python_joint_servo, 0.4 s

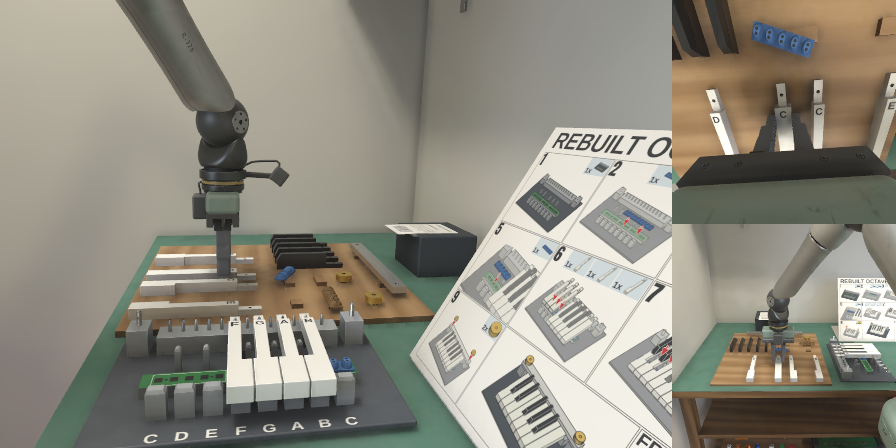R joints 41 33 -2 106 2 40 46, 409 -340 34, 0 0 -100, -100 1 0, 21. Torso joints 520. Base. Camera -345 -347 262, 95 -22 -21, -21 -98 4
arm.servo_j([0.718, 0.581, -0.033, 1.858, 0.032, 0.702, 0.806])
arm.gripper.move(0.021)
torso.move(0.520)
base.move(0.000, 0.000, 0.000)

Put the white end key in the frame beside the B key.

arm.servo_j([0.775, 0.466, -0.030, 1.877, 0.023, 0.797, 0.691])
arm.gripper.move(0.000)
